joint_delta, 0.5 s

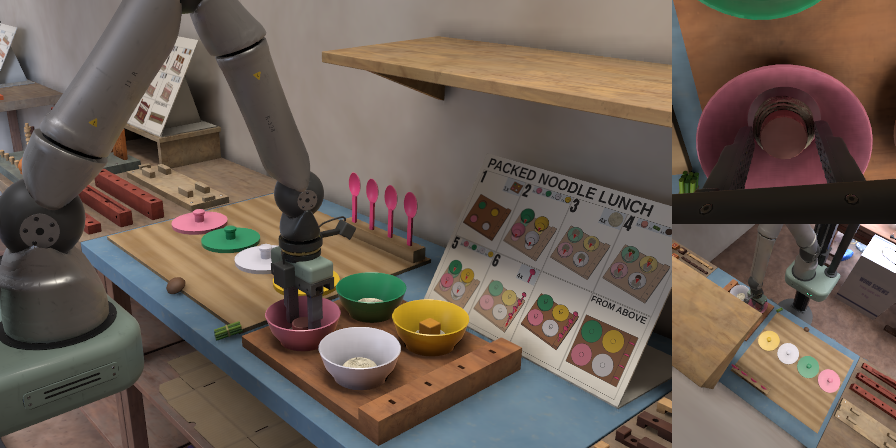R joints 19 29 2 131 -3 19 -15, 397 -112 52, 0 0 -100, 1 -100 0, 50. Torso joints 500. Base. Camera -239 -1023 650, 57 74 -36, 79 -62 -2

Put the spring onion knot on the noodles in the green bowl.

R486447497509506551520500 B500500500
